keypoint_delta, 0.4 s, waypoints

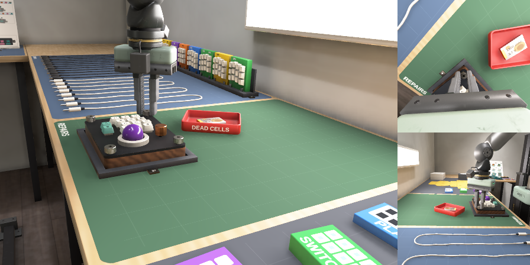R -98 191 672, 0 100 0, 99 0 -17, 15. Base. Camera 235, 1 34 94, 100 -3 0

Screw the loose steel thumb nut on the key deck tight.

R500501499488500473512501523 B500500500
